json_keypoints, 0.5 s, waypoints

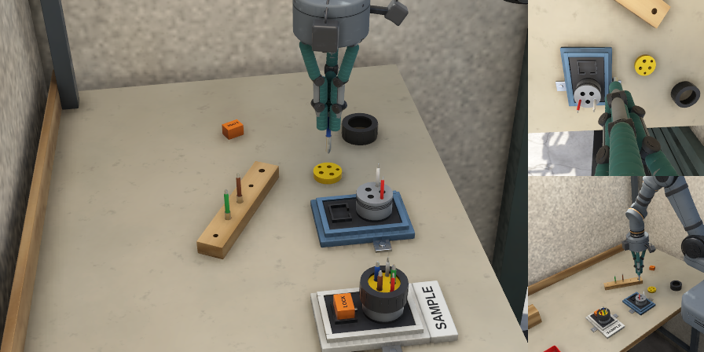R 496 51 1011, 1 0 -100, 69 -72 1, 5. Camera 674 1090 1677, -6 -81 -59, -99 11 -4
{"arm": {"points": [495.0, 51.4, 1130.9, 487.9, 59.8, 1010.8, 504.9, 41.9, 1011.0]}}

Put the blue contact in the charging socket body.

{"arm": {"points": [446.2, 91.0, 1113.6, 438.7, 97.6, 993.6, 452.5, 83.0, 993.6]}}
